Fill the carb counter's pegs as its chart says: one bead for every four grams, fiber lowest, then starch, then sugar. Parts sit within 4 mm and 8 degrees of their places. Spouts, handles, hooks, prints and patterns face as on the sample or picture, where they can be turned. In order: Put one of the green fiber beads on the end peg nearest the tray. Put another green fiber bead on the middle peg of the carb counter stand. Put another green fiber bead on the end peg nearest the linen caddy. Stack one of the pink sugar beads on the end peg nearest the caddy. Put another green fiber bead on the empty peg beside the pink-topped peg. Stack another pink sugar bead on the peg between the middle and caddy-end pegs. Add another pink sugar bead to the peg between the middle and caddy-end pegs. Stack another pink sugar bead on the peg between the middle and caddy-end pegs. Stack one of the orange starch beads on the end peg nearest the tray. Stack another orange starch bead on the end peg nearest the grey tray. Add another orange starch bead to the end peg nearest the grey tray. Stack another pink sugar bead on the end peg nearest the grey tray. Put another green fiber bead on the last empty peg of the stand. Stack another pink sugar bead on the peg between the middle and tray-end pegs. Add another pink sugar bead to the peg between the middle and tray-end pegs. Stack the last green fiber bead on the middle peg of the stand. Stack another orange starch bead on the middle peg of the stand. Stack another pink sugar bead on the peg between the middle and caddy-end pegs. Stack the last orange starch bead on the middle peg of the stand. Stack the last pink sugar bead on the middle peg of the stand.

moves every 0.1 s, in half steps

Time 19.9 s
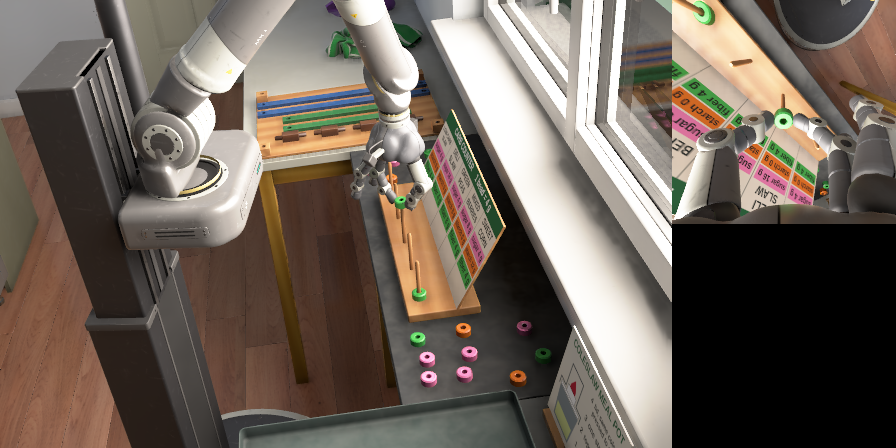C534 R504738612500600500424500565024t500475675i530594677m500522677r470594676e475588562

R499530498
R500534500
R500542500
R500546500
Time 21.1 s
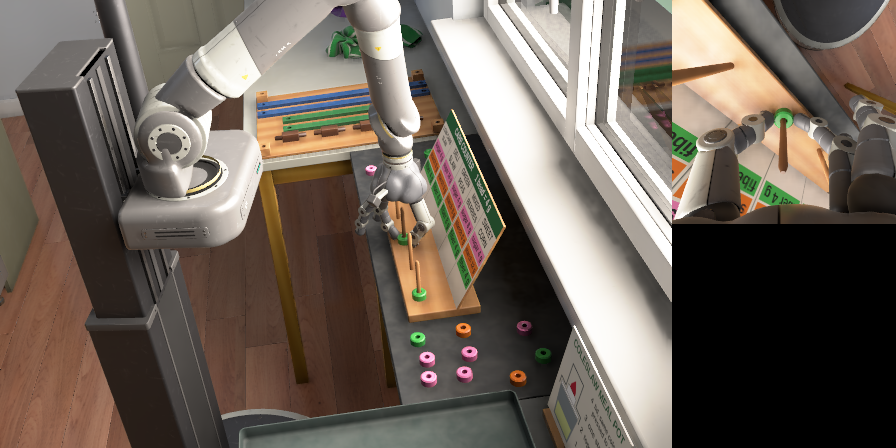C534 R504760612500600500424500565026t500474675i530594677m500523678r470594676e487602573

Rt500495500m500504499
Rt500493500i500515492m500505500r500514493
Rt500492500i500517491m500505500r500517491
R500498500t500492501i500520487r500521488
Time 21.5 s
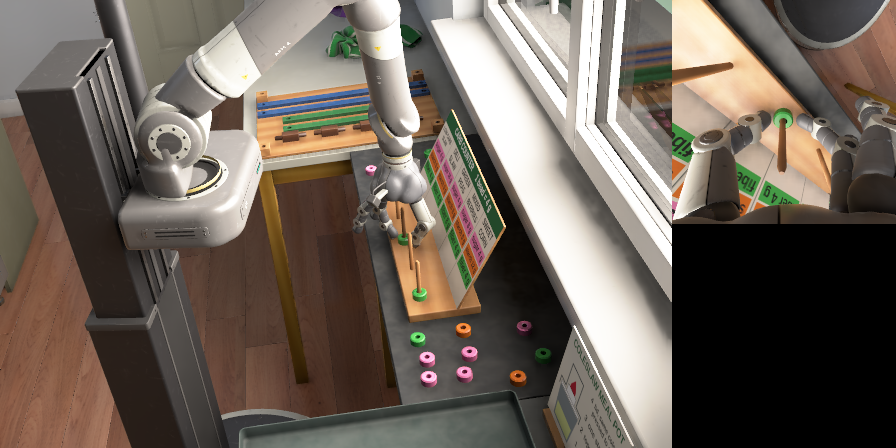C534 R504760612500600500424500565036t500469675i530605671m500528677r470604671e487602573

R501488502i500516489r500515490
R504474505t500499501i500514490r500512491
R508450514498496501500t500502500r500509493
R516430527495492504500i500505496r500507495
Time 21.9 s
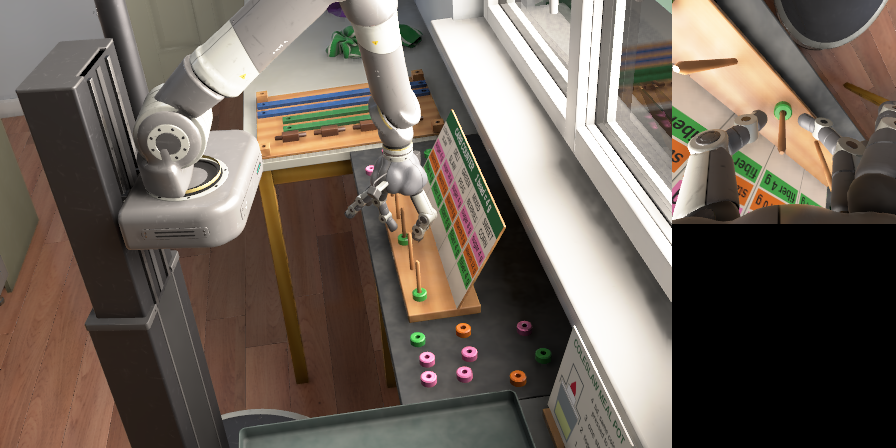C534 R505754614500600500423500564041t500465676i530623659m500530678r470620660e484598571

R521420538491486507500i500502498
R524416547488480510500
R520424563484476511500
R514438579484474511500r500501499
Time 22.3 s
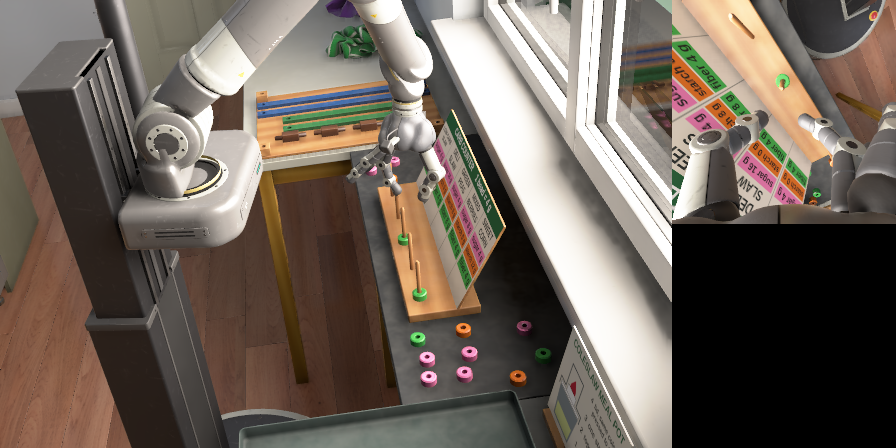C534 R509737624495599491415500553040t500467676i530624657m500530678r470623658e481595571

R508460593484474509500
R502478603484476509500
R497494605483478507500r500502498
R494504604487480504500
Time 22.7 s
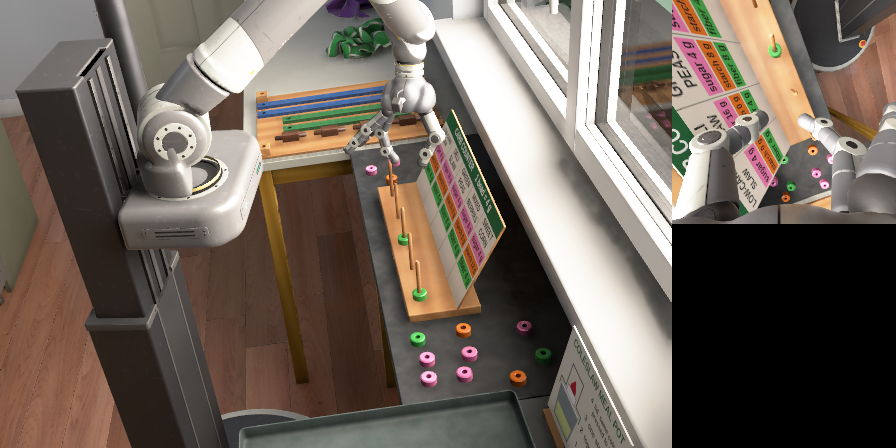C534 R510731645491597478407499536040t500467676i530624657m500530678r470623658e484602589

R493510602492488502500
R493514600496496501500
R497522599
R501528598e501566568
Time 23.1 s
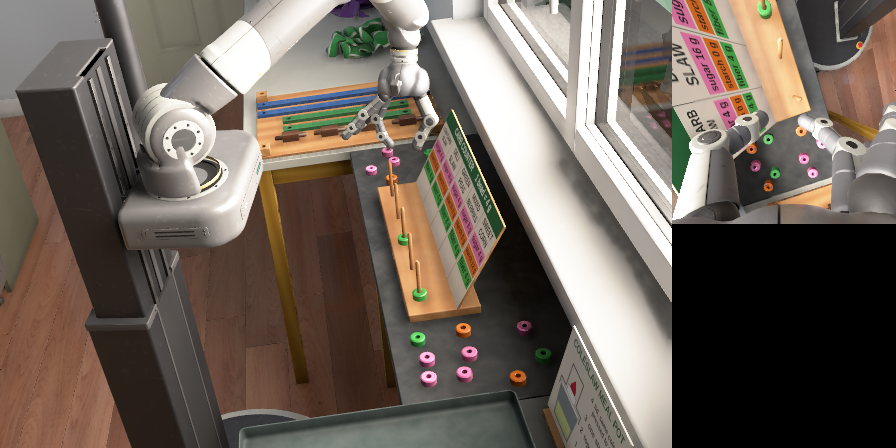C534 R509734667490596473405499531040t500467676i530624657m500530678r470623659e485615608

R511536588
R521544573
R536554548
R548560522
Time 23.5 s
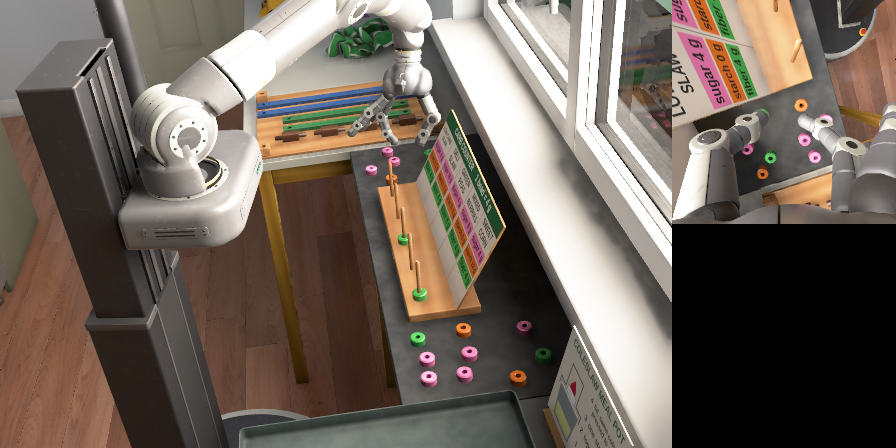C534 R513743683490596473405499531040t500467676i530625657m500530678r470623659e484632621

R554566501
R552564492
R535550492
R517530495
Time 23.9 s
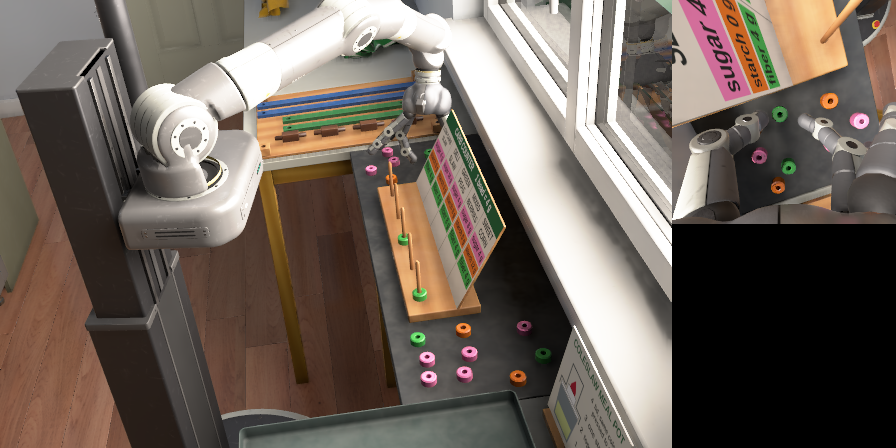C534 R523756683490596473405499531040t500467676i530624657m500530678r470623659e486646625

R508514498r500503497
R504506499
hold
hold
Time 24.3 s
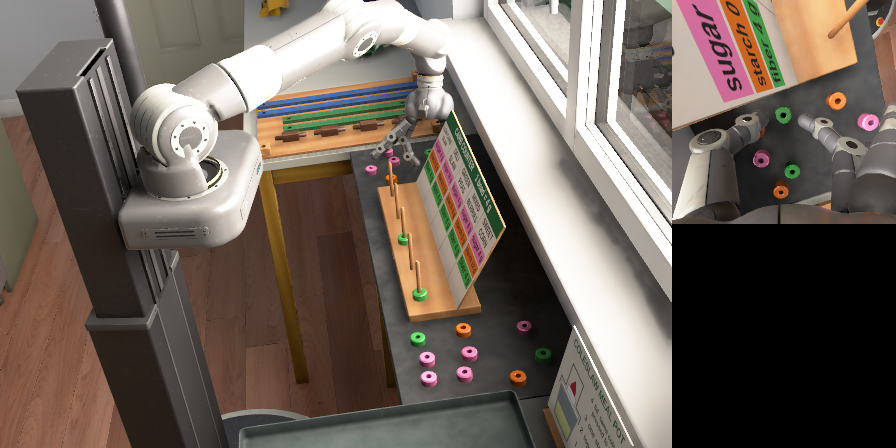C534 R524759683491596474405499531040t500467676i530624657m500530678r470622659e486648625

hold
hold
R500512500
R500524500
R499528498
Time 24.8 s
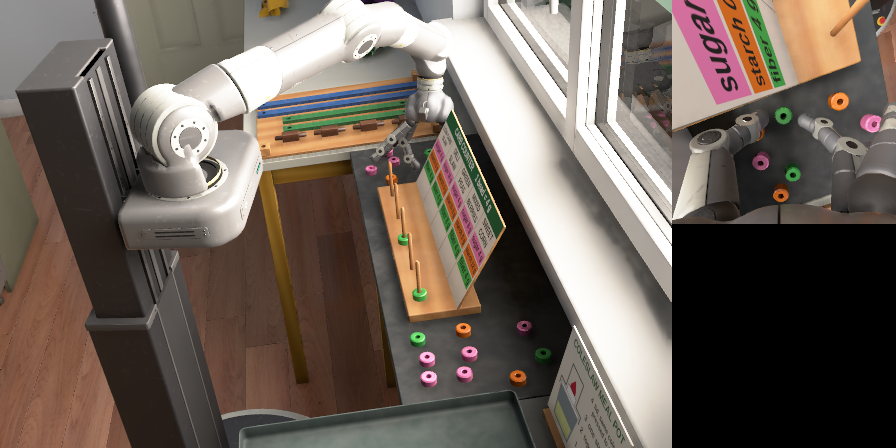C534 R524761683491596474405500531040t500467676i530624657m500530678r470622659e486649625

R500526500t500504500m500497500r500502498
R500518500t500511500m500490500
R498512501t500503500i500499501m500496500r500502498
Rt500502500i500501500r500503497
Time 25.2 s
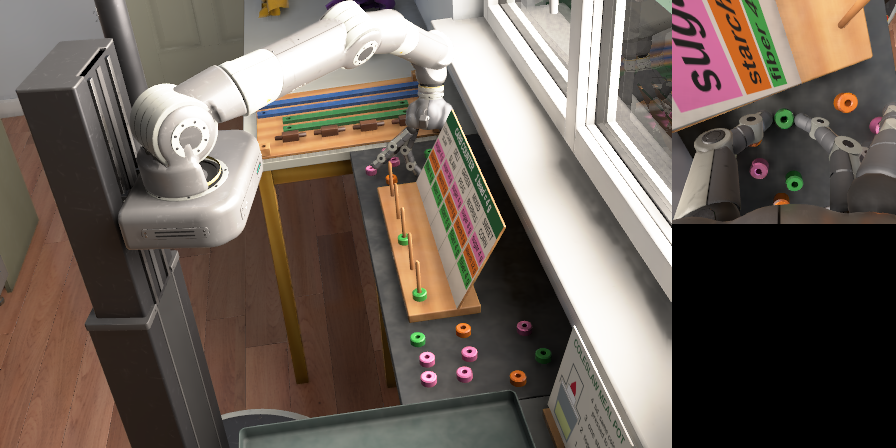C534 R524765683491596474405500531028t500473676i530624657m500524678r470621660e486653626

Rt500505500m500496500
R500504500t500505500m500496500
hold
Rt500501500m500499500
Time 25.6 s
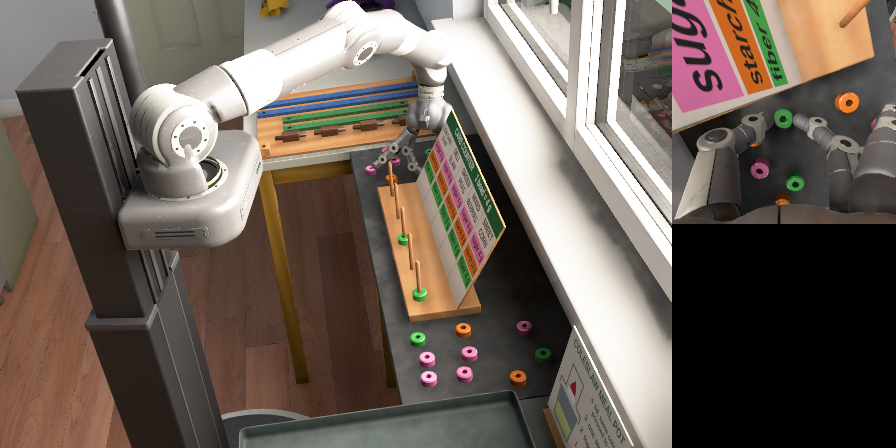C534 R524765683492596474405500531025t500474676i530624657m500522678r470621660e486653626

Rt500503499i500498502m500495498r500501499
R496502501t500505498i500493506m500492497r500496503
R497492503i500490508r500493506
R493478506t500506498i500491507m500492498r500492506
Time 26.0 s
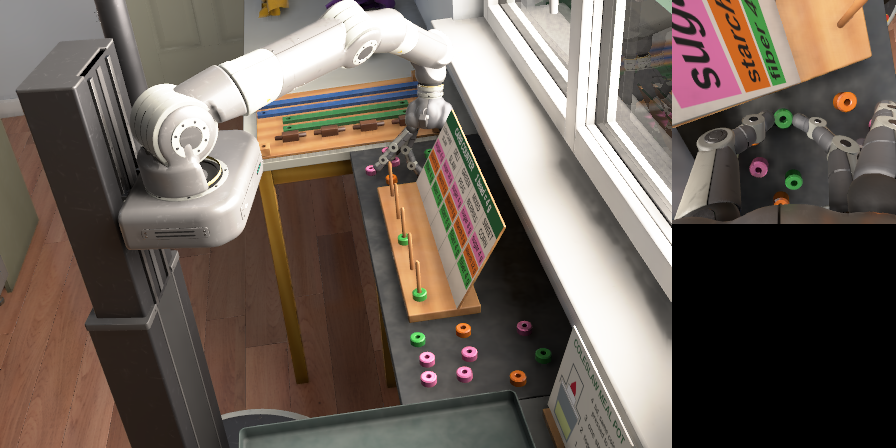C534 R524764684491596474405500531023t500475675i530617664m500521677r470614666e486652626

R482456511t500504499i500492506m500495499
R465438514t500502500i500494504m500497500r500499500
R451426510500506500500i500497502e496430485
R443424497500514500500m500496499r500501499
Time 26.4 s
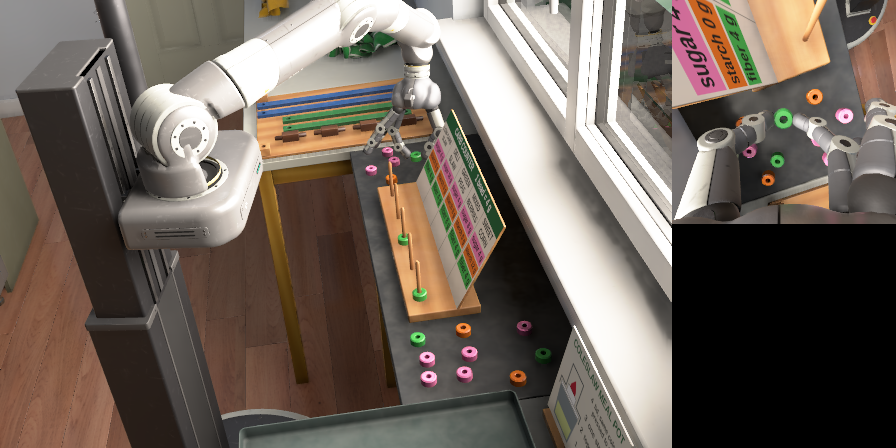C534 R515751686491596474406500534024t500475676i530610668m500522678r470612667e485641625

R445428476500524500500t500503499r500498501
R452432455499530502500t500504499i500499500m500494498r500497502
R459444435499532502500i500498501r500496503
R467458420499532502500t500505499i500497502m500493498r500495503
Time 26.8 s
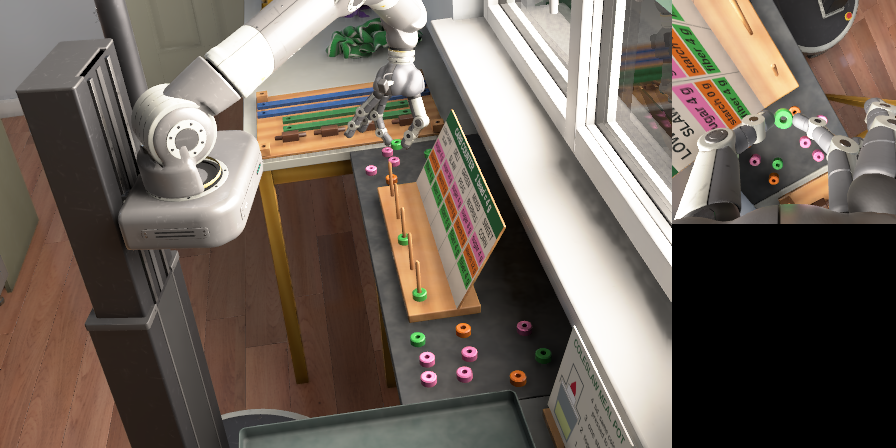C534 R505737675486596477415500553023t500475676i530609669m500522678r470609669e485622614

R474472416501528502500i500494504m500492497r500495503
R482484422501522502500t500506498i500493504m500491497r500495503
R490494443499514502500t500505499m500492498r500494503
R495498468t500504499i500496502m500494498
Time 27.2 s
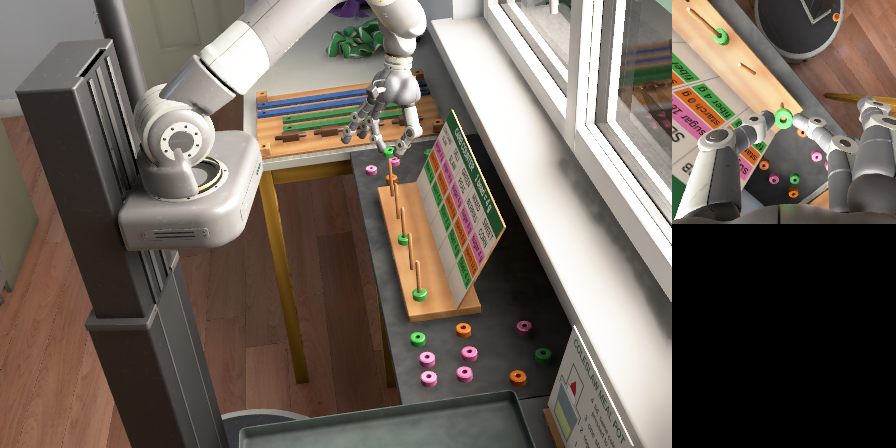C534 R501734661482596480424500565023t500475676i530602673m500521678r470602673e485610600

R498500486t500503499r500497501
R500500494i500502499m500496499r500503498
Ri500505497r500506496
R499500498t500503499i500507496r500507496
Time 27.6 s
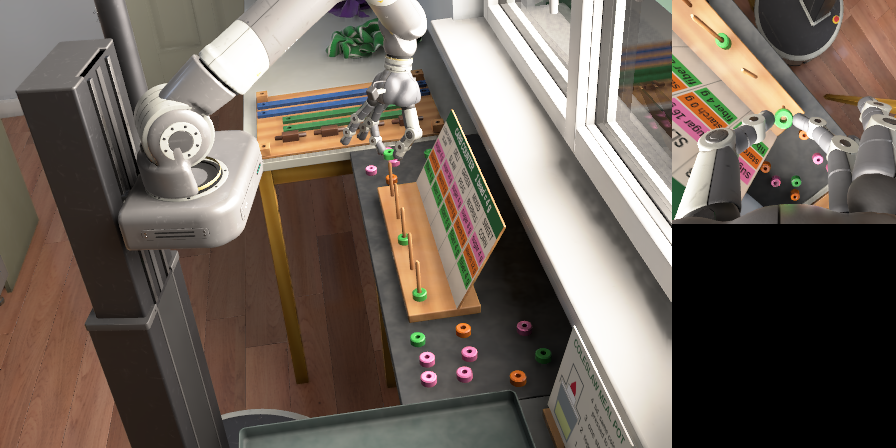C534 R501734659482596479424500565023t500475676i530604672m500522678r470604671e485609599

Ri500506496r500506497
hold
R500500500
R498508501i500502499m500495498r500501499
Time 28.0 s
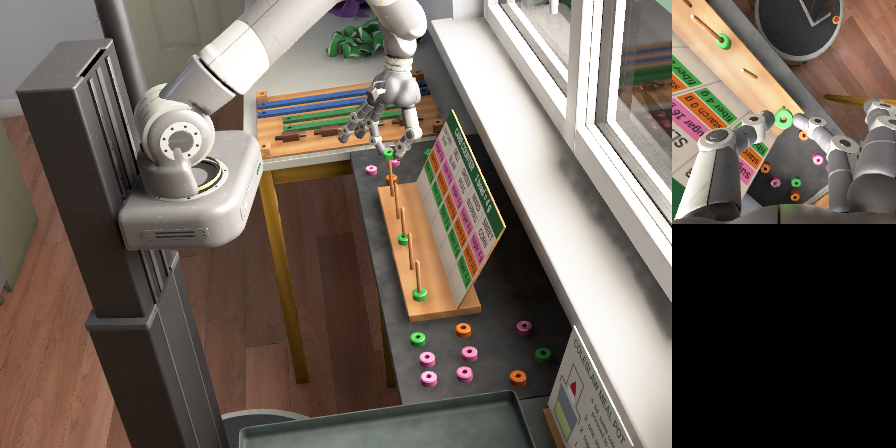C534 R501734660482596479424500565023t500475676i530609669m500522678r470609669e485609599

R498516501
R498522501
R500524500e511516501
R500528500e513520501
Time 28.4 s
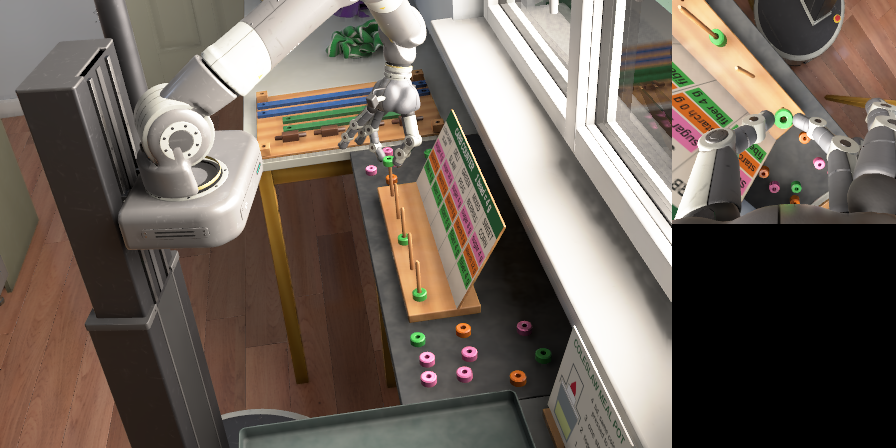C534 R501739660482596479424500565023t500475676i530610668m500522678r470610668e487612600

R500534500
R500542500
R499548498
R499548498
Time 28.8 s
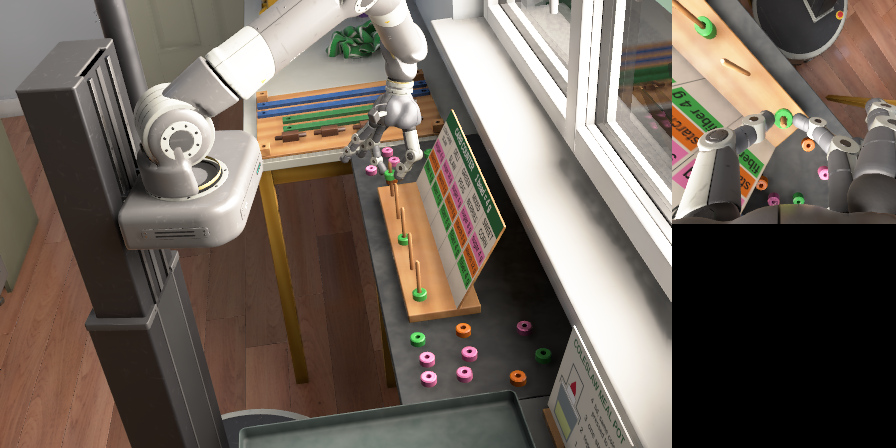C534 R501749659482596479424500565023t500475676i530610668m500522678r470610668e489618602

R500548500
R498544501
R500538500t500502499m500496499
R500528500t500501500m500499500
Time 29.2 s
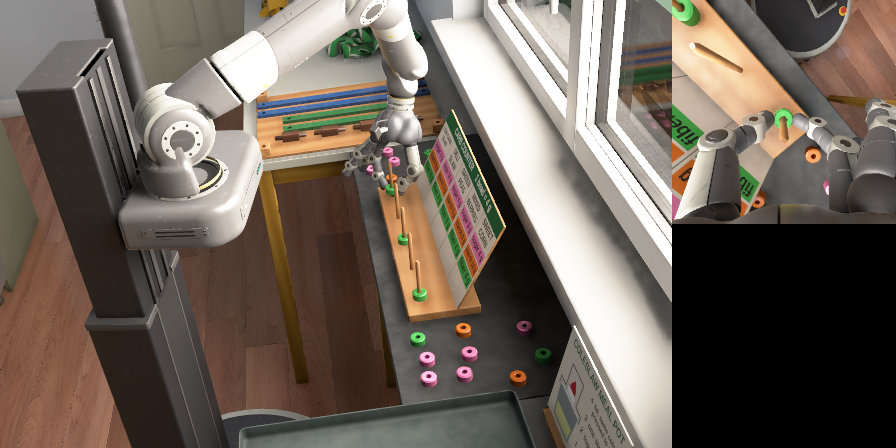C534 R501758660482596479424500565024t500475676i530610668m500522678r470610668e491624605

R500516500t500499500m500501500
R499508498t500498500m500502500
Rt500496500m500503500
Rt500495500m500504500
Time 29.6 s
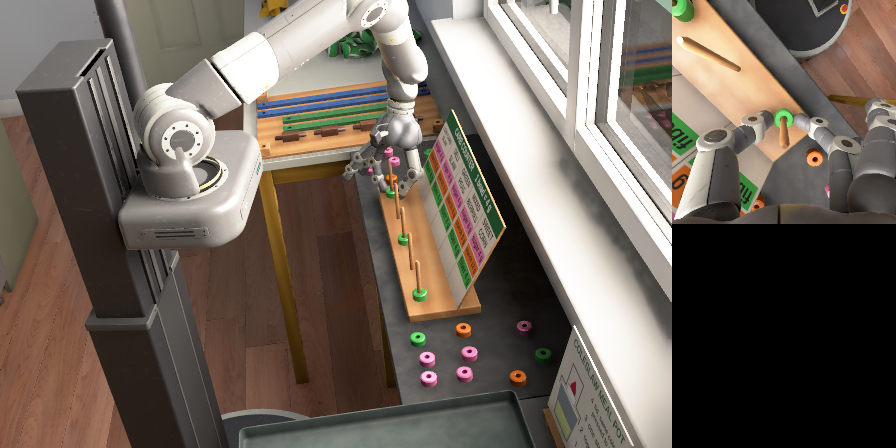C534 R501760660482596479424500565028t500473676i530610668m500524678r470610668e492626605

R500500500t500492500i500507495m500506500r500507495
Rt500492500i500510492r500511493
Rt500493500i500511491m500504500r500511492
R500498500t500495500i500508493r500508494
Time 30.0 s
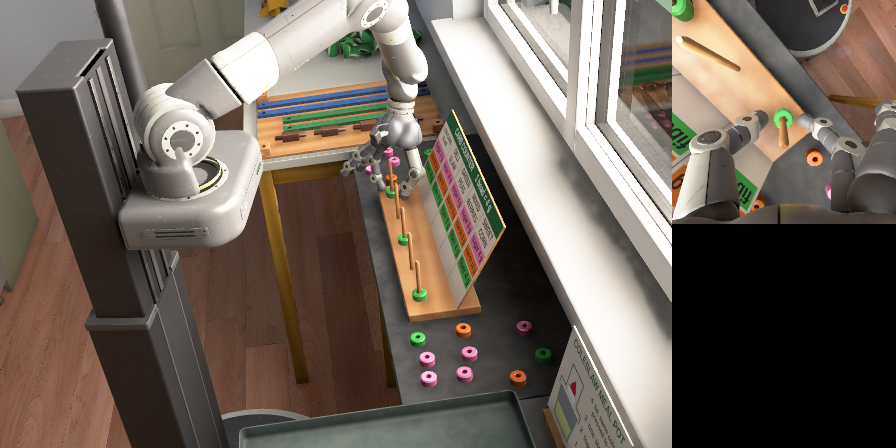C534 R501760660482596479424500565041t500466676i530620661m500530678r470620661e492626605

R501490502t500498500i500506496r500504496
R504476507t500501500
R511460526503492497500t500503500i500502499r500504496
R517452547505484496500r500503497
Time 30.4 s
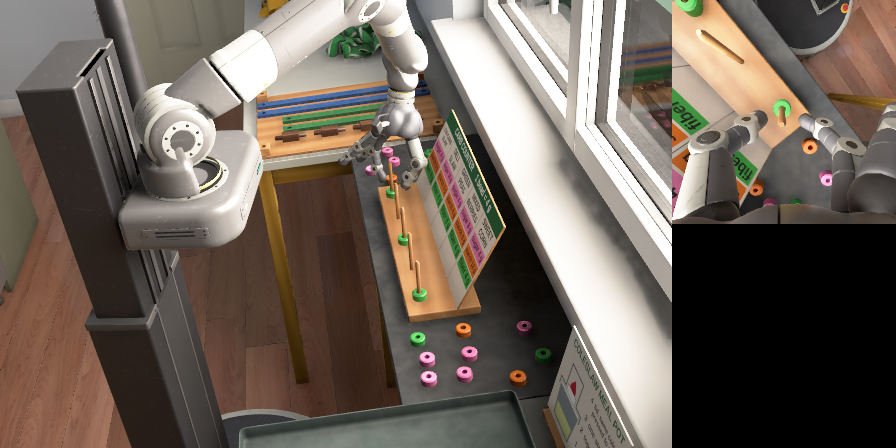C534 R503753664484597480421500561042t500466676i530625657m500530678r470620661e490623605

R516454562507476496500r500503497
R511466568509470493500
R503474570509468493500r500503497
R498480573511468495500r500503497
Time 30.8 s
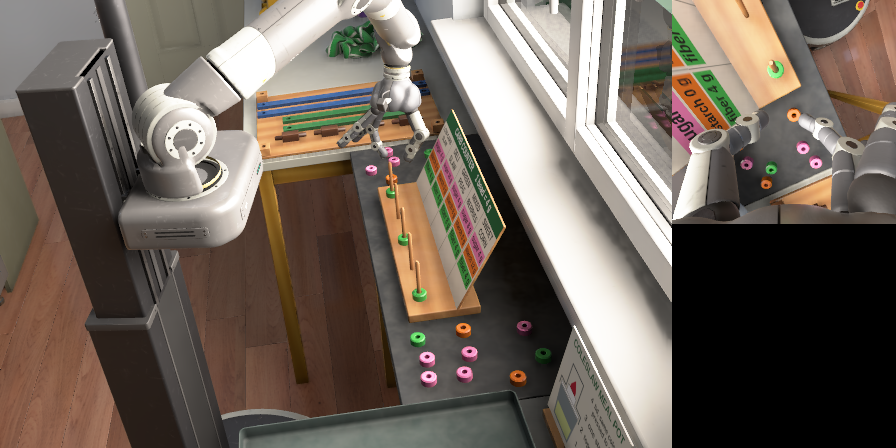C534 R504746679492598483409499542040t500467676i530625657m500530678r470619662e487622611

R494488574511468495500r500503497
R494494574511468495500r500506494
R492502575512468497500
R492512573512468497500e494532529
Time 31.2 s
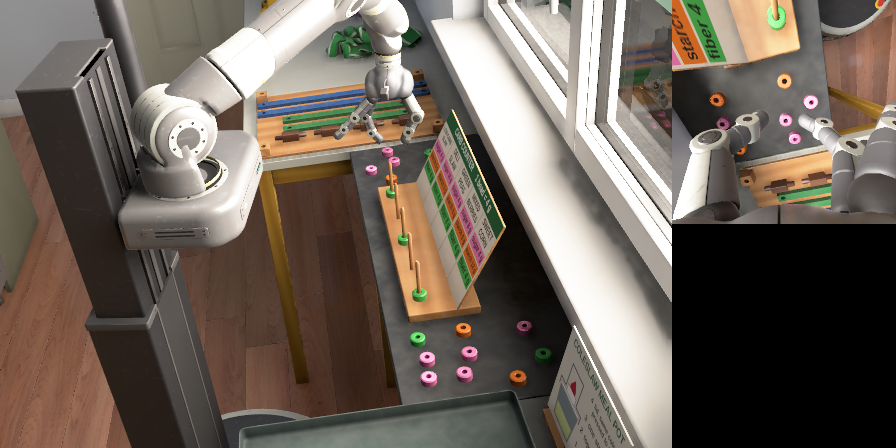C534 R503746696497599490402499519040t500467676i530625657m500531678r470619662e483626619

R491522569513468496500e499538525
R490530567514468498500e496540528
R490538567512472499500e493550533
R491544563508478500500
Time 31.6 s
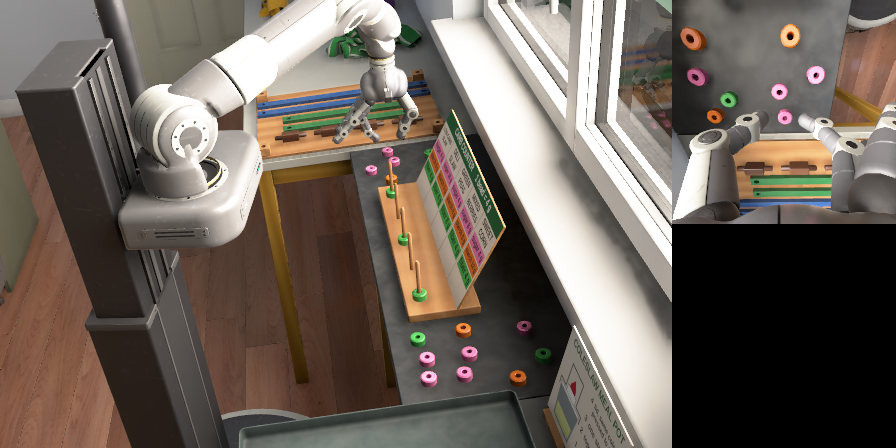C534 R501753711500600498400500496040t500467676i530625657m500531678r470619662e482636626

R494538545506488500500
R498526523504496499500
R500514506
R498506501
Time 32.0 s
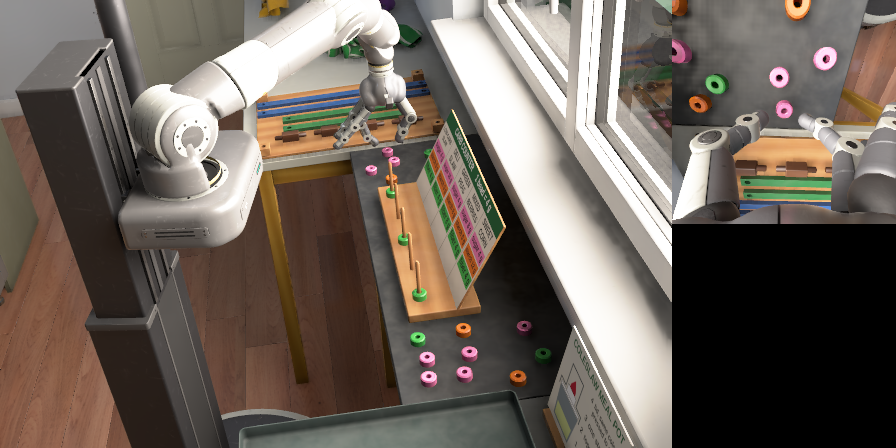C534 R501758716500600500400500492040t500467676i530625657m500531678r470619662e480644631

hold
R500500500
hold
hold
R500512500
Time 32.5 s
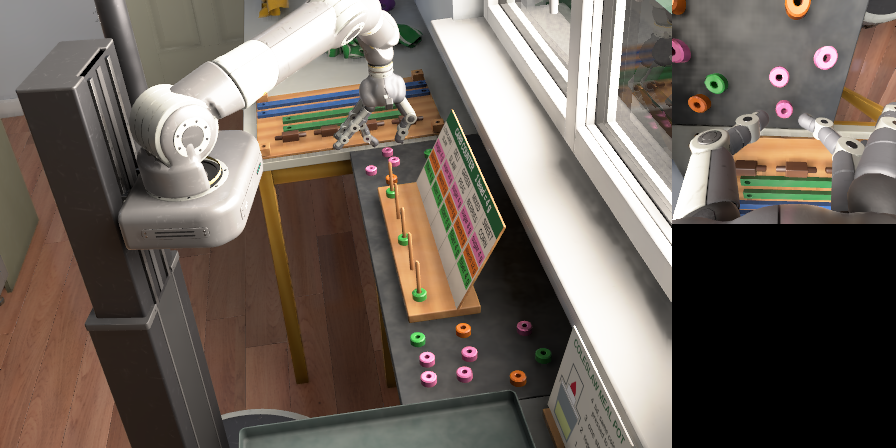C534 R500759716500600500400500492040t500467676i530625657m500531678r470619662e480644630

R498524501
R498530501
R500526500t500504500m500496500
R500518500t500508500m500493500
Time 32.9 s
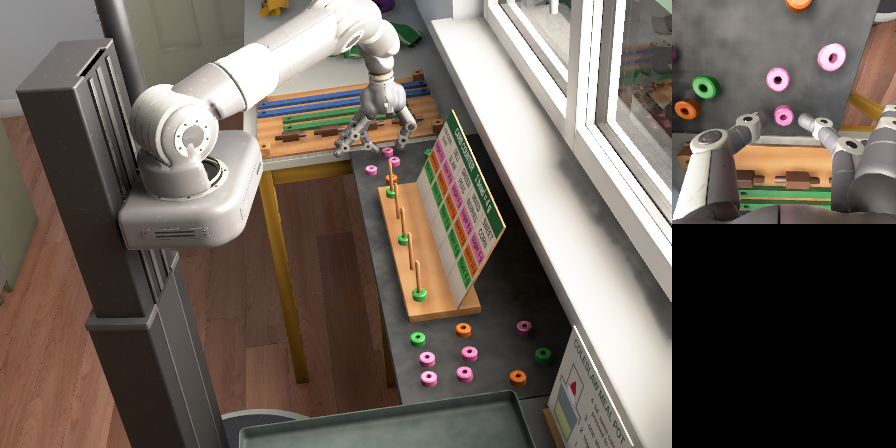C534 R500765716500600500400500492037t500468676i530625657m500529678r470619662e480647632

R500510500t500503500i500499501m500495499r500505496
R499506498t500502500i500500499m500497500r500506495
Rt500505500m500495500
Rt500505500i500501499
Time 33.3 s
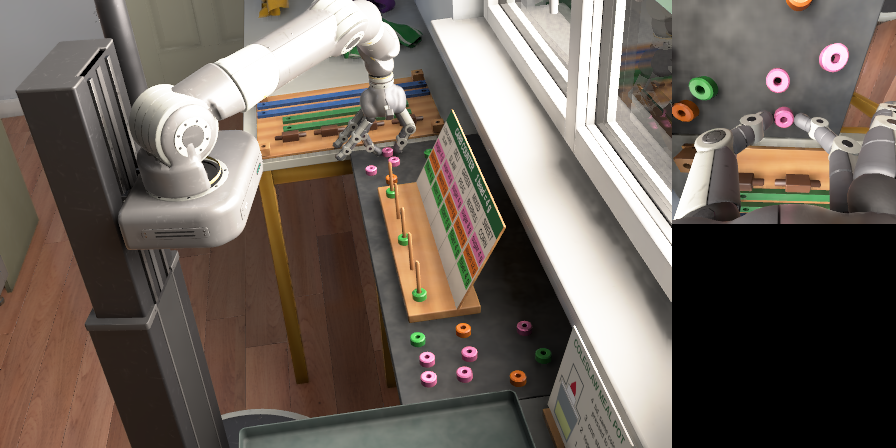C534 R500766716500600500400500492027t500473676i530621660m500523678r470624658e480648632

hold
Rt500501499m500498499
Rt500503498i500500499m500493497r500498502
R500498500t500505498i500494505m500491497r500492506
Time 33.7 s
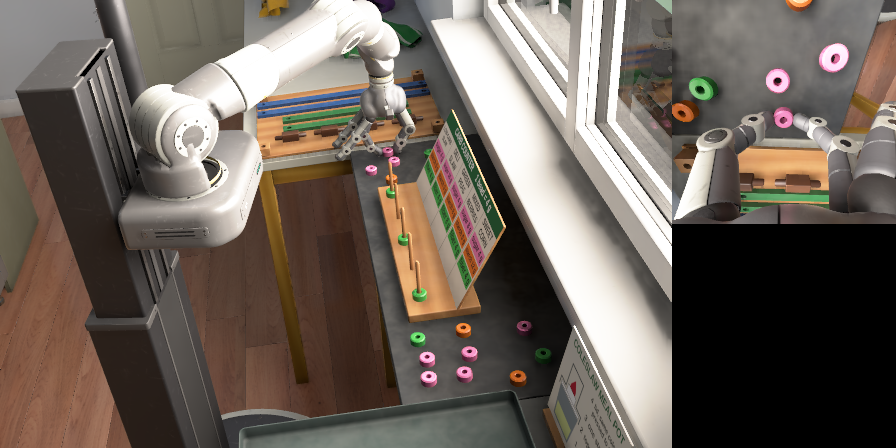C534 R500766716500600500400500492024t500475675i530621660m500522678r470624658e480648632

R499486498i500491507r500490508
R500468492500502500500i500492506
R500448471500512500500i500495504r500492506
R502436448500522500500i500498501r500492505
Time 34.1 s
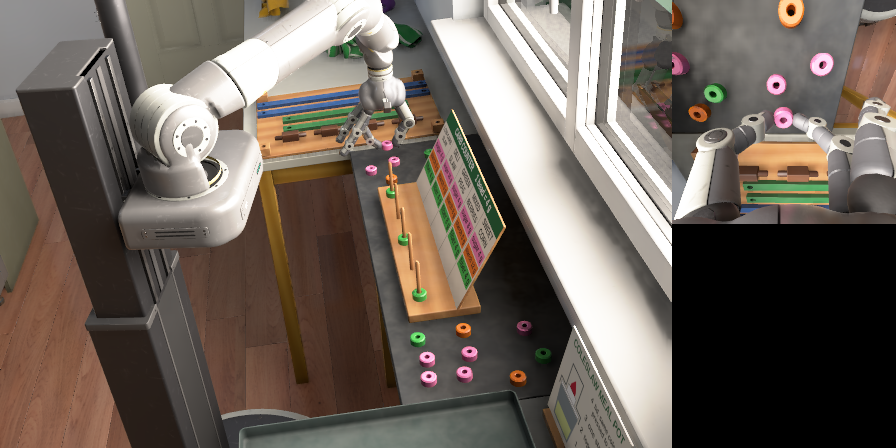C534 R500757712500600500400500499023t500475675i530609670m500521678r470613666e481642629

R503440431501530502500r500492505
R501450423501536502500i500499500r500492505
R500458419498538501500i500496503r500492505
R497460418498538501500i500494504r500492505e509436437
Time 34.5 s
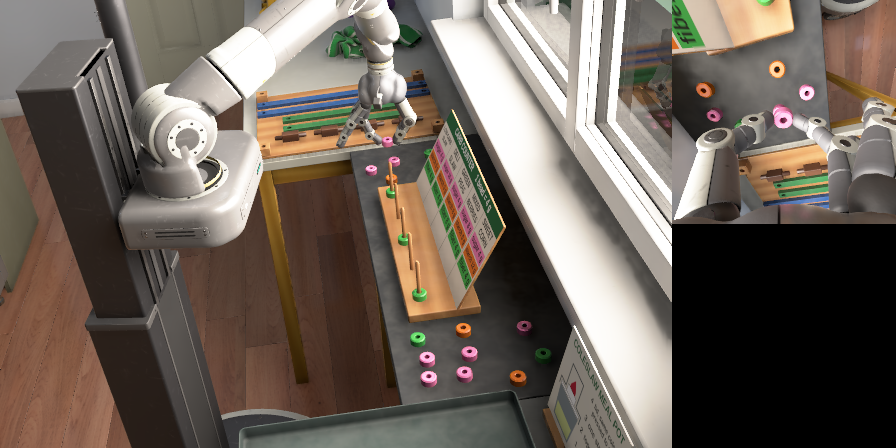C534 R500747695501600501403500525023t500475675i530607671m500521678r470603673e485624616

R497460418499536502500e507440436
R497462418499536502500i500500499r500496502
R495464418499538502500i500501499
R495468416498536501500i500500499
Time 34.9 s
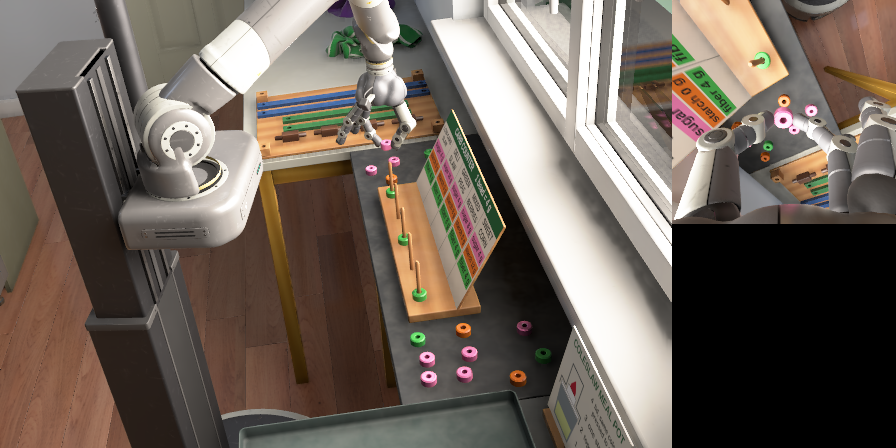C534 R500739677500600501414500552023t500475675i530604672m500521678r470598675e484610602

R500472413498532501500i500495502r500498500
R505476413498526501500
R504486434499516502500i500494503r500498501
R503494460i500494503r500498501
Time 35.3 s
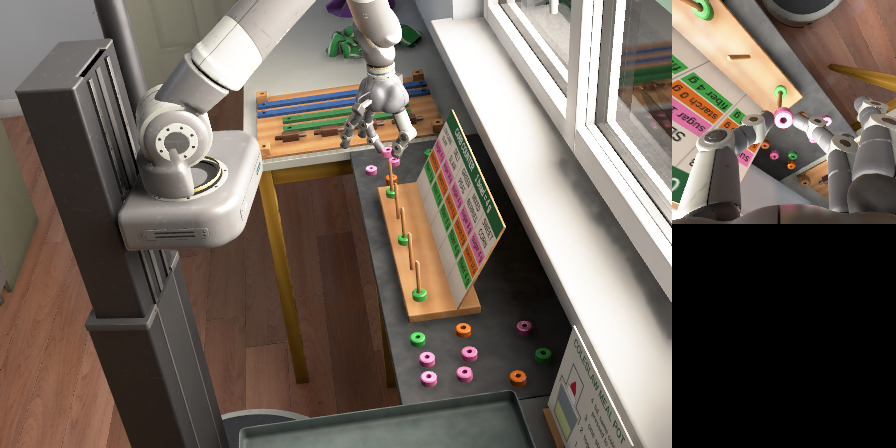C534 R500734660500600501424500565023t500475675i530598675m500521678r470596676e481599590

R503498482
R500500494500500500500
R499500498
hold
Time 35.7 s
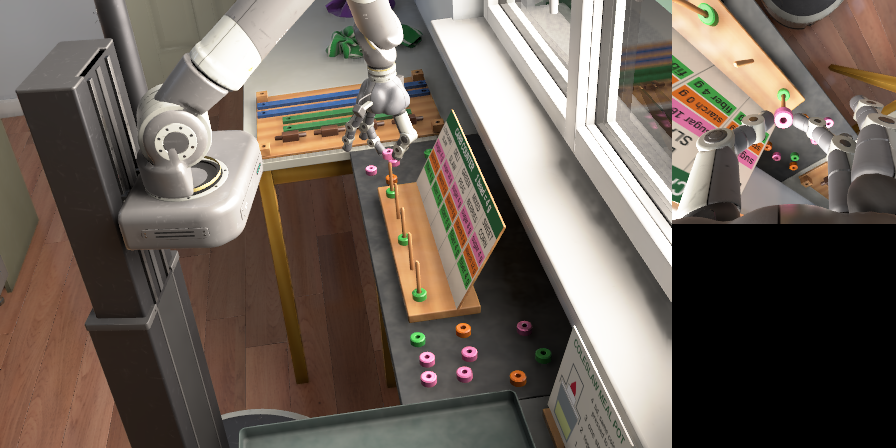C534 R500734659500600501424499565023t500475675i530595676m500521678r470594676e481598588

hold
hold
R500508500
R500518500
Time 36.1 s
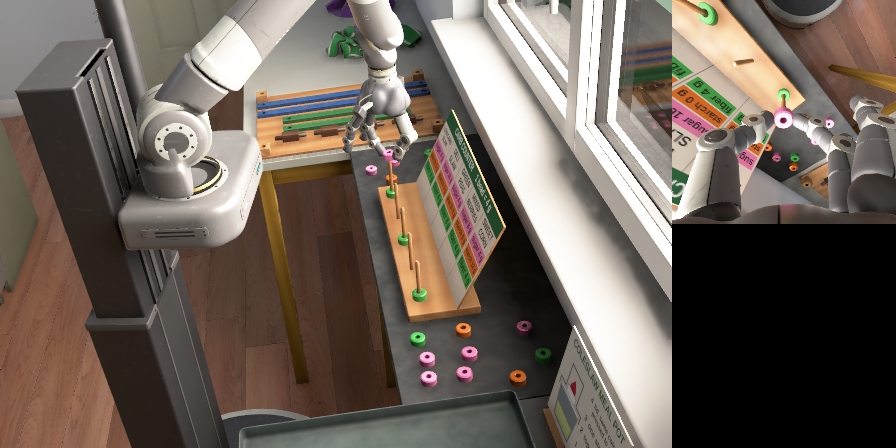C534 R500736659500600500424499565023t500475675i530595676m500521678r470594676e481599589

R500524500
R502524499
R502530499
R500536500
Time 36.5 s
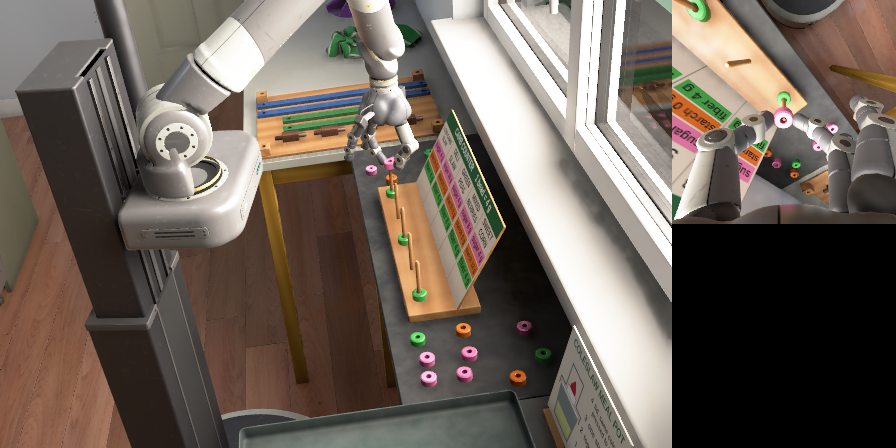C534 R501742659500600500424499565023t500475675i530595676m500521678r470594676e483602591

R500544500
R500548500
R500546500
R500542500t500504499m500494498e516528512
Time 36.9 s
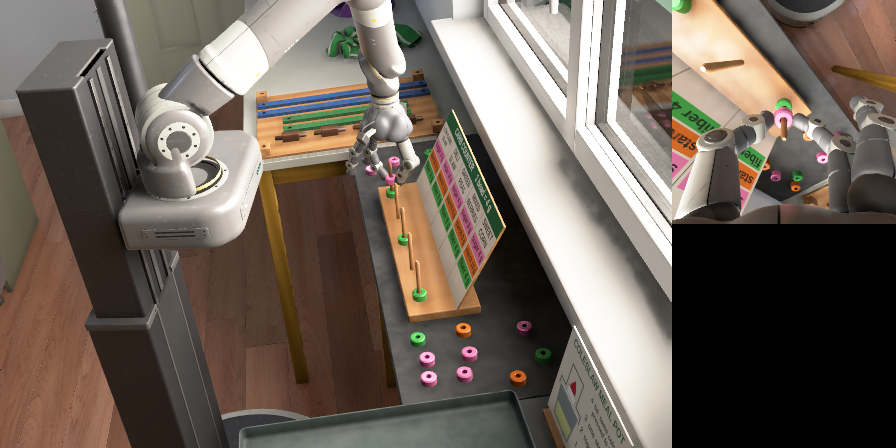C534 R501752659500600500424500565023t500475675i530595676m500521678r470594676e486608594

R500532500t500501500m500498500
R499522498t500499500m500501500
Rt500498500m500502500
R500502500t500496500m500503500
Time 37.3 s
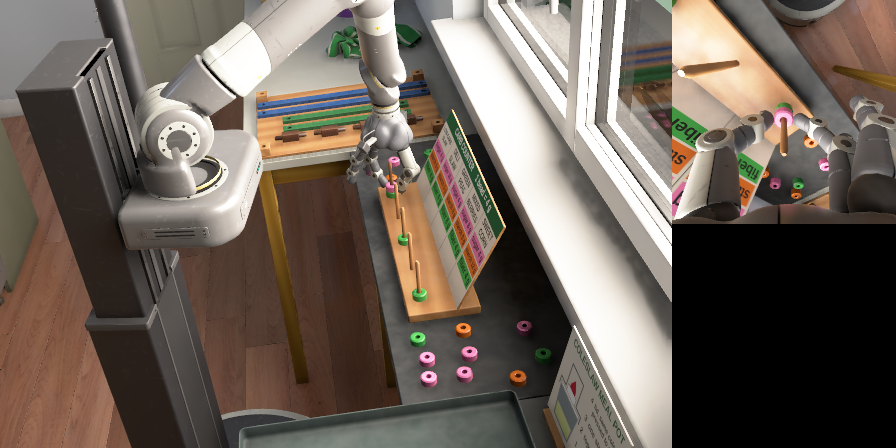C534 R501756659500600500424499565026t500473676i530595676m500523678r470594676e488612596

R500500500t500495500m500504500
Rt500494500i500515492m500507500r500515492
Rt500496500i500517491r500517491
Ri500517490r500517490
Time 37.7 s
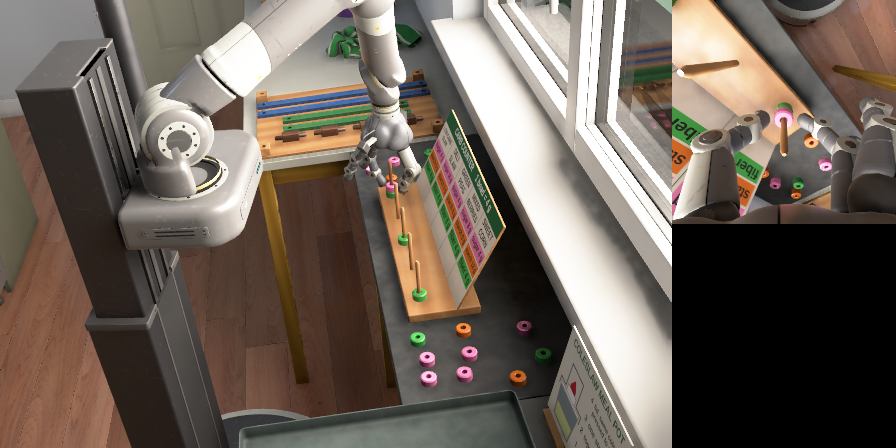C534 R501756659500600500424500565038t500468676i530608670m500529678r470608670e488612596

Ri500516489r500516489
R501488504i500513490r500514489
R505476509i500510491
R516464533500496500500i500505495r500506495
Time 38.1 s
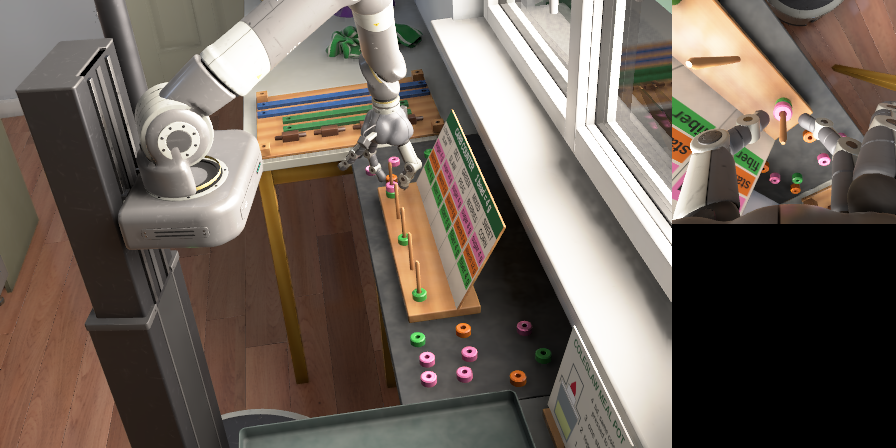C534 R501753661500600500424500565039t500468676i530620661m500530678r470622659e488610595

R525456559500490500500i500505496
R528462585498480501500i500505496
R526476599498470501500
R529492602500468500500i500503497
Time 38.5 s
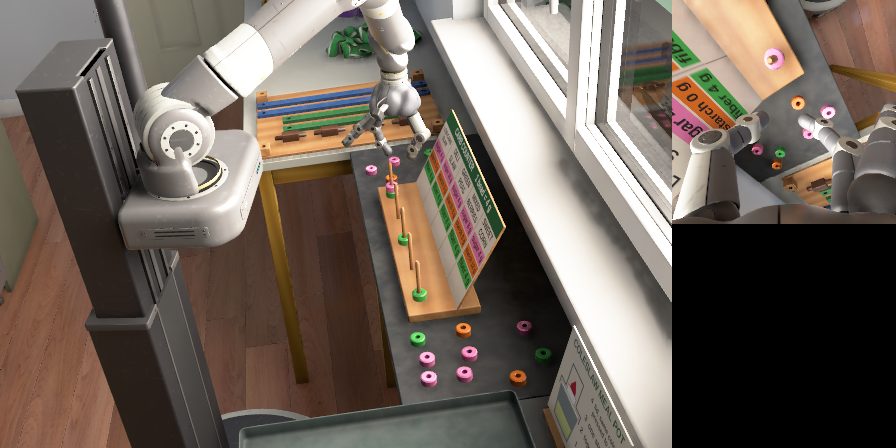C534 R508746680499600500413499550039t500468676i530624658m500530678r470624657e488615602

R537506600501468498500
R545518593501468498500
R555528584501468498500
R557536569502472499500
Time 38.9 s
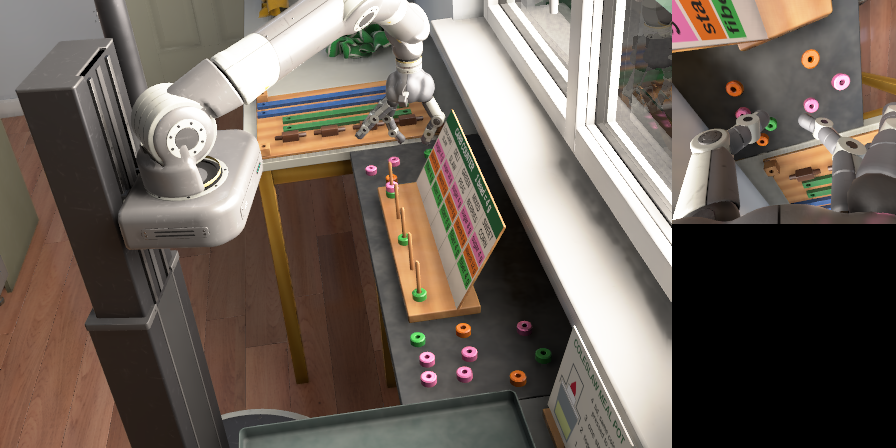C534 R518750700499600500404499528039t500468676i530624657m500530678r470624657e487632617

R556538559502478499500
R547536547501484498500
R529530529
R514520513501498498500
